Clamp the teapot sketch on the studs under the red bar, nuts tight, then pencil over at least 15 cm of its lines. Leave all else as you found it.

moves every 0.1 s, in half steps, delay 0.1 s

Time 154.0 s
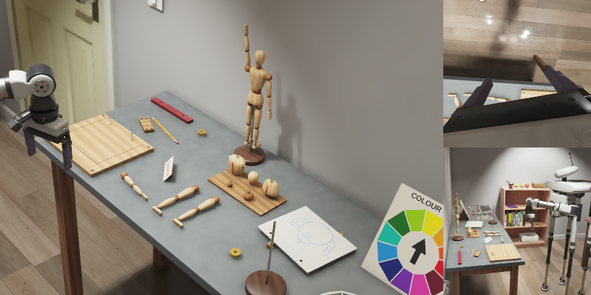C533 R401734577500600499412501548110e319690544

hold
R500496500
R500484500e500484500
R500470500e500468500
R500456500e500456500
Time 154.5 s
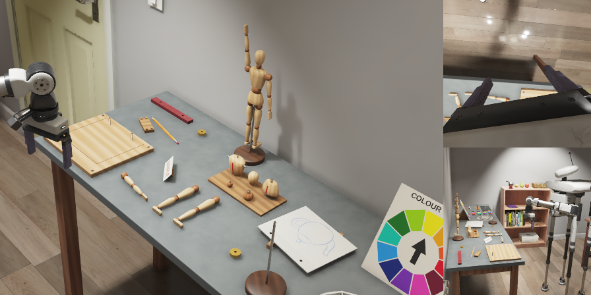C533 R401729577500600499412501548110e320687544

R500446500e501452499
R500448500e501456499
R500460500e500462500
R500464500e500462500
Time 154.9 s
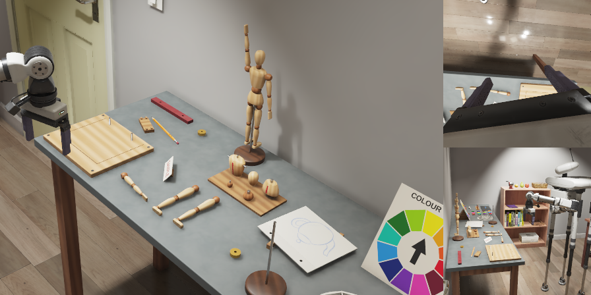C533 R401720577500600499412501548110e320678544

R500464500e500462500
R500464500e500464500
R500464500e500464500
R500466500e500464500
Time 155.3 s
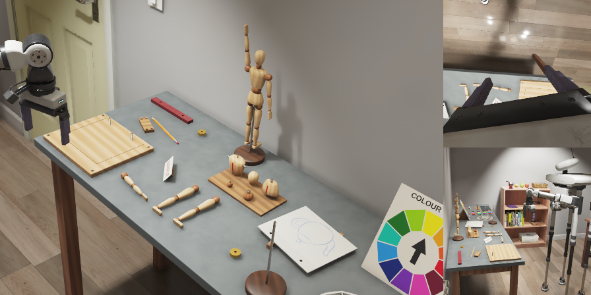C533 R401713577500600499412501548110e320670544

R500464500e500464500
R500464500e500464500
R500470500e499466501
R500484500e499476501
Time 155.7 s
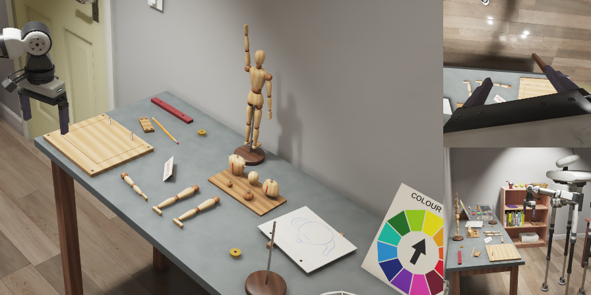C533 R401706577500600499412501548110e320663544

hold
hold
hold
hold
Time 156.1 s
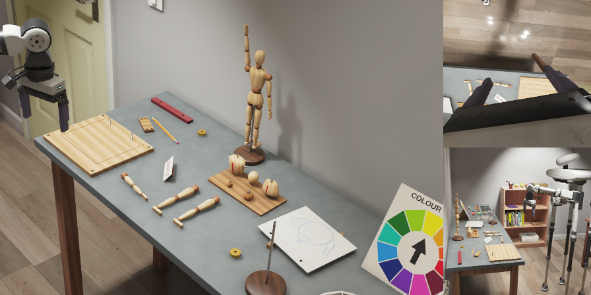C533 R401705577500600499412501548110e319661544

hold
R500500500 B502502499
B506506497
B512511495
B517516493
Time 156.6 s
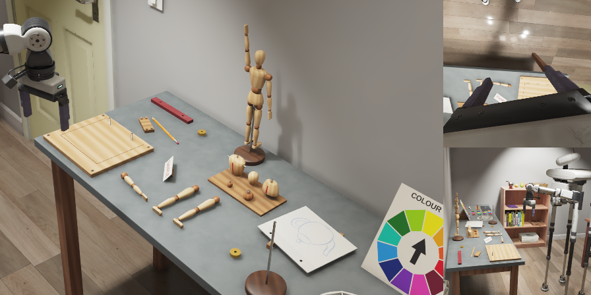C533 R402705579500600500413500549110e319661547

B522521490
B527525488
B532529486
B535533484
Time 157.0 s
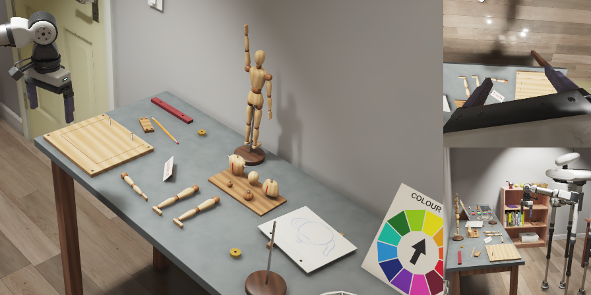C533 R403705592500600500414501552110e320661562

B539536482
B542539481
B544541481
B546542480
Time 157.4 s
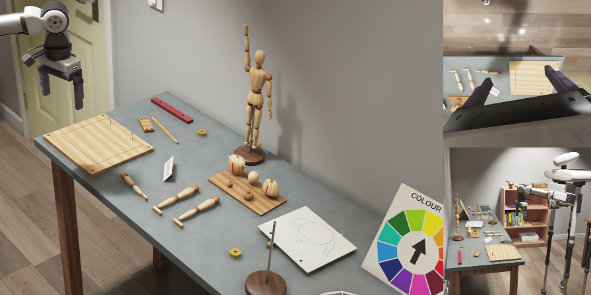C533 R407705611500600499417501556110e322661586

B547543479
B548544478
B547544479
B546543479
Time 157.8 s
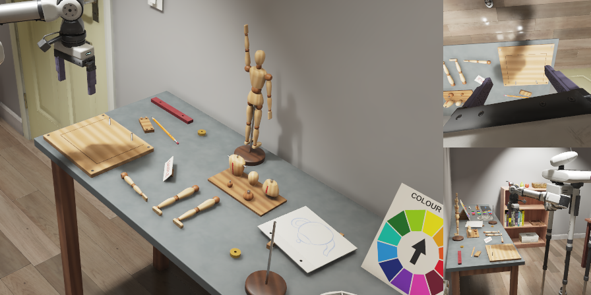C533 R412705634500600499421501561110e326661614

B545541480
B543539481
B541537482
B537535483
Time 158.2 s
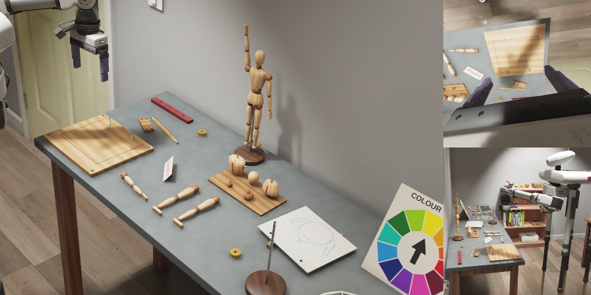C533 R418705654500600499424501566110e331661639

B534532485
B529528487
B525523489
B520518491
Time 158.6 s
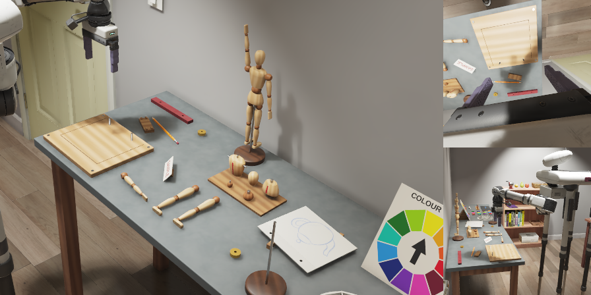C533 R423705668500600499427501568110e335661656

B515514493
B509509496
hold
hold
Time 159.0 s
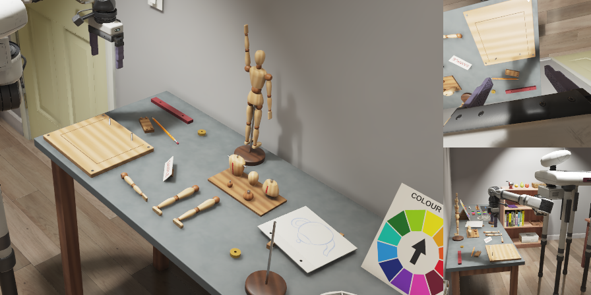C533 R424705673500600499428501569110e337661662

hold
hold
hold
hold
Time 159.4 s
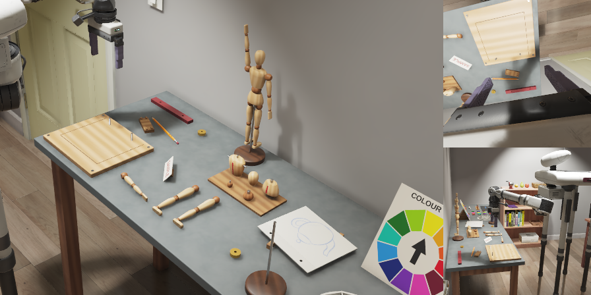C533 R424705672500600499428501569110e337661662

hold
R523510474
R546520446
R562528426
R568530420500500500495
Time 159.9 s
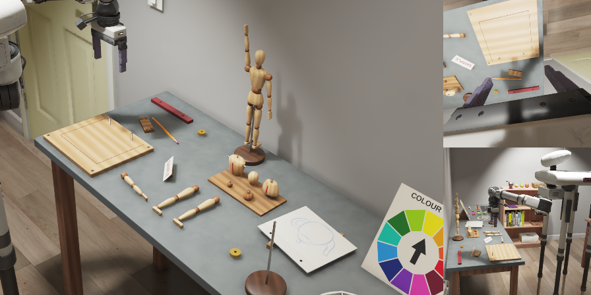C533 R432709663500600499428500569110e344661665

R568530417
R570530416500502497491
R571530418503504495500e580490512
R571530418509508489495
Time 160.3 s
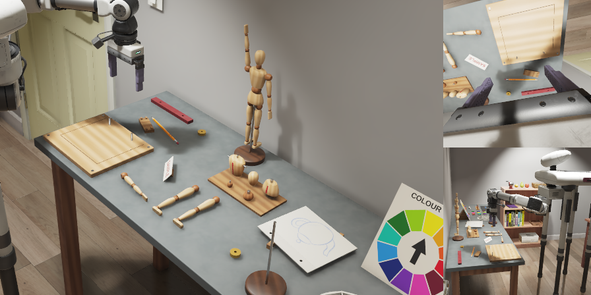C533 R445714648501600500429500570101e360660668

R574530421518518481500
R575528422527526473497
R578526422531530472500
R577524421534532472497e602512494
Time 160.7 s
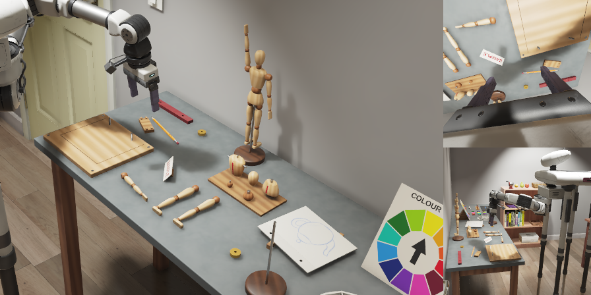C533 R461721632515598514439498579095e377656668

R577524421534532475500e615518488
R577524421534530478497e623504473
R577522421532528482500
R574522418532526485497e631496445
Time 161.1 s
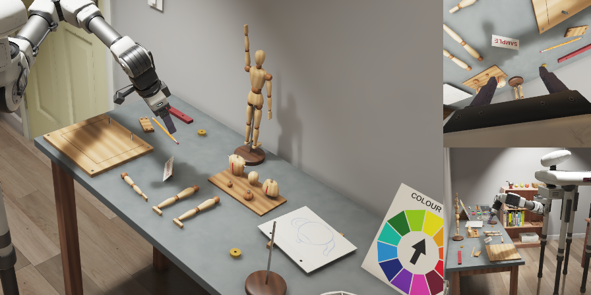C533 R477726616535588532456485589089e403658663

R574522421532526488500e629526443
R573524419532526490497e624534435
R573524419529524493500e614520420
R573522416530524495497e604508410
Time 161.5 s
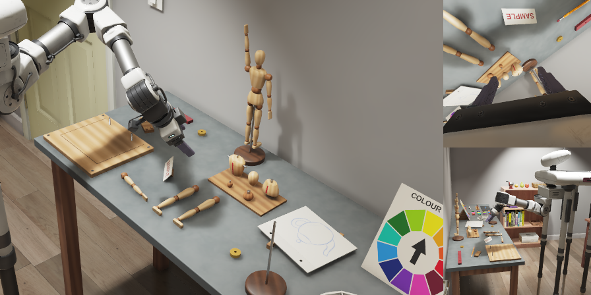C533 R493731599549576543471468590083e429662649

R573520416530524497500
R570520416528522499497
R571520418528522499500
R570522416528522502496
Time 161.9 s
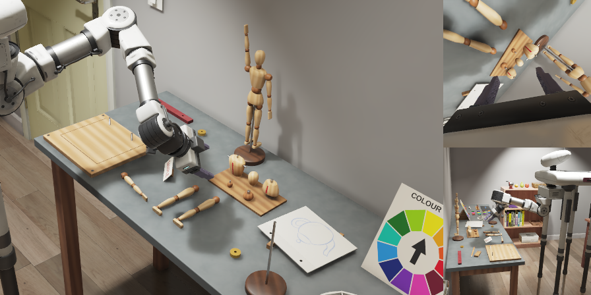C533 R508736582557566549485449585077e448664628

R570522416531522505500e555522400
R570520416529524506497e547526399
R571520418531524507500e538526399
R571520418532524509497e531526397
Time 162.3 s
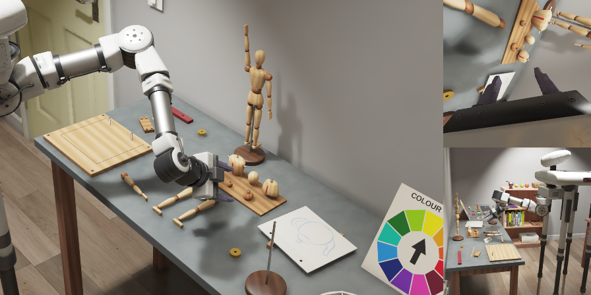C533 R524740565563557552501432573070e458669606

R571520415535526512500e524528395
R571520415537528515500
R568520420540530518500
R564516427541532519500
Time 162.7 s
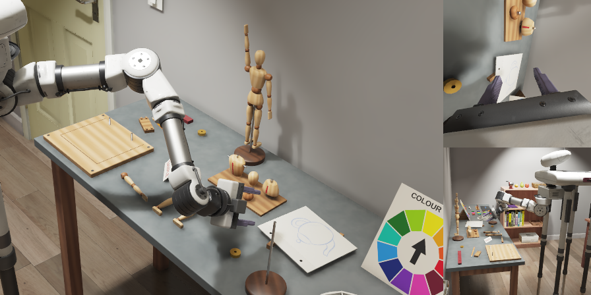C533 R539744547569549554520416551067e462675583

R548512443534528518500
R533508462525522513500
R518506484512512508500
hold
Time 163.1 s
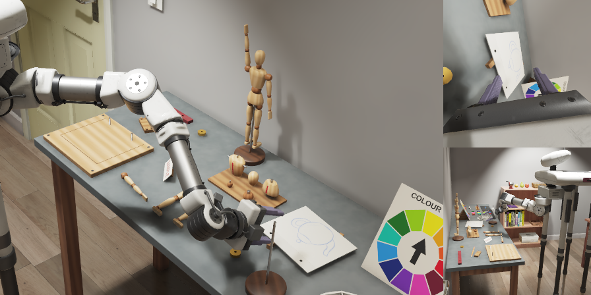C533 R548747537573545552536411526067e462678573

hold
hold
hold
R508520509
R517540519
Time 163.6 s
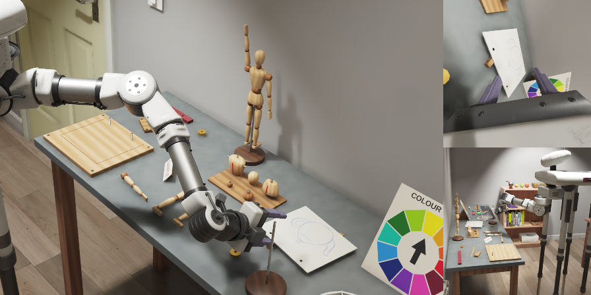C533 R549747537573545551537411526067e462679573

R521550524
R521546524
R520536522
R520524520
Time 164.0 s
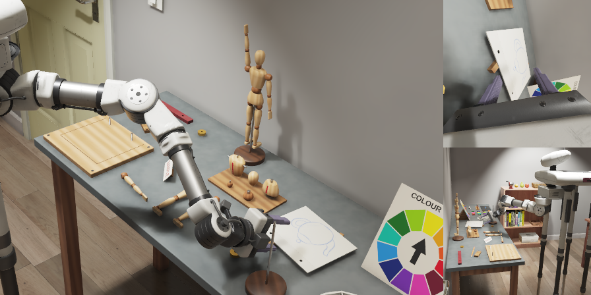C533 R553757542573546551537411526067e462686573

R520510517
R516504512
R511502509
R505502503
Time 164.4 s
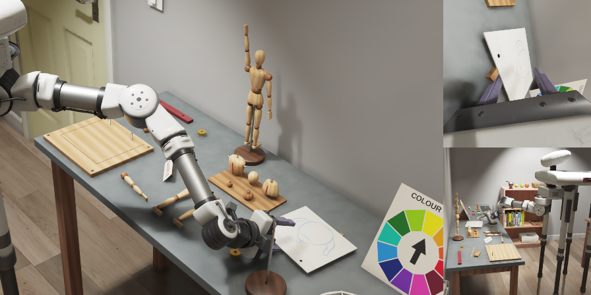C533 R556759545573546551537411526067e462687573

hold
hold
R501502501501500499460
R501502501501500499460
R501502501501500499460
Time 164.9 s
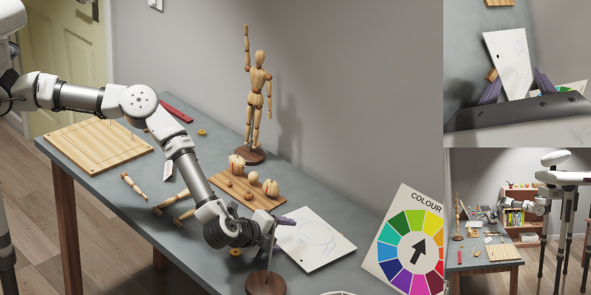C533 R557759545573545551537411526067e462688573

R503502500499500499460
R501498499499500499460
R500498500500500500465
hold
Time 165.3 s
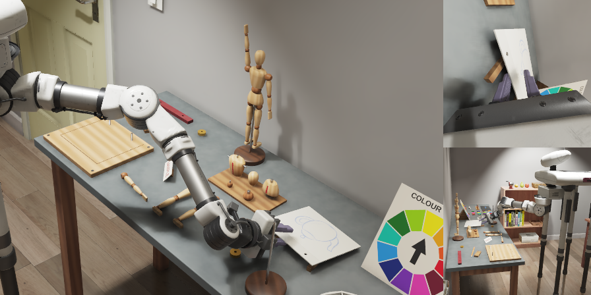C533 R557759545573545551537411526017e463688573

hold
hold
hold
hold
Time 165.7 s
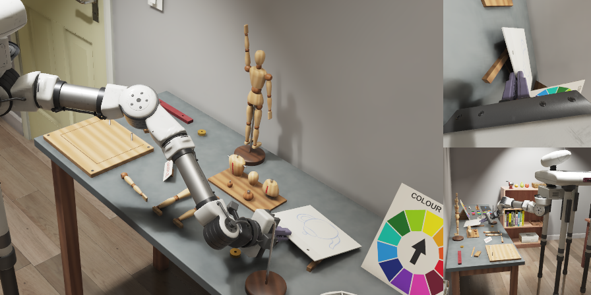C533 R557758545574544552535410526004e462688573

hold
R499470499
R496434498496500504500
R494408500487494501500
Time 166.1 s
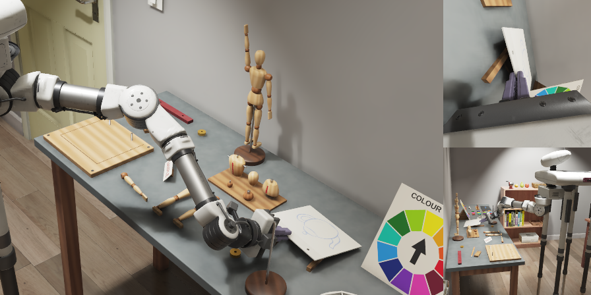C533 R557754545574543552534410526003e463683574

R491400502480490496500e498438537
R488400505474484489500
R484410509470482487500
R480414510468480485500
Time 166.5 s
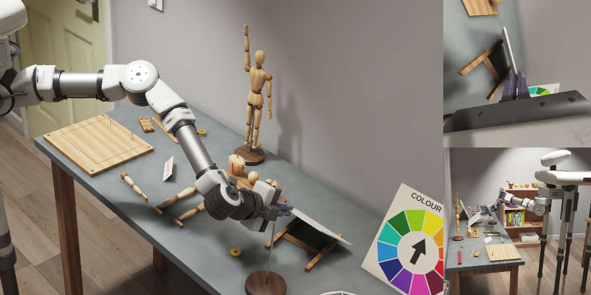C533 R555734545572548551528414542002e462670582

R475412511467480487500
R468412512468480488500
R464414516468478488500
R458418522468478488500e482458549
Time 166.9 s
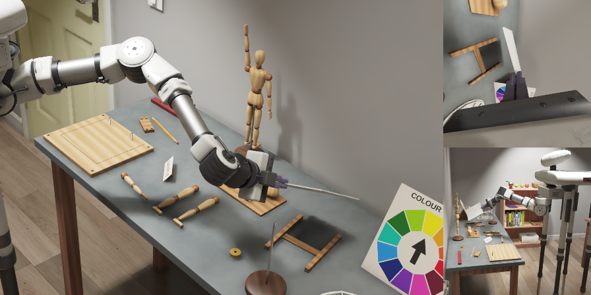C533 R548713548569554549510426567002e458659591

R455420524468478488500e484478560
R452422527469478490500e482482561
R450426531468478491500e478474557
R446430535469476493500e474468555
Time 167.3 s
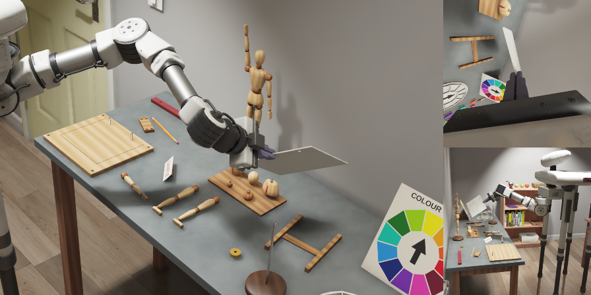C533 R539699553566559547496441580002e454653603

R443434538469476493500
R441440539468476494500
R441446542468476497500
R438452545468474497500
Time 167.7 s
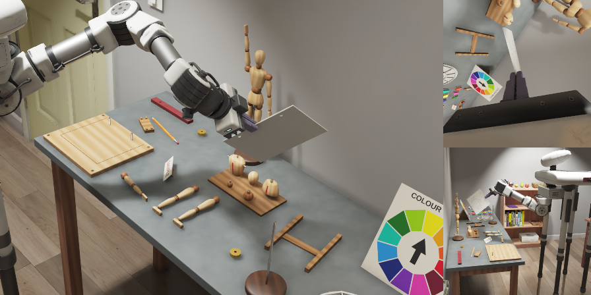C533 R527685560562566543478461590002e447647615

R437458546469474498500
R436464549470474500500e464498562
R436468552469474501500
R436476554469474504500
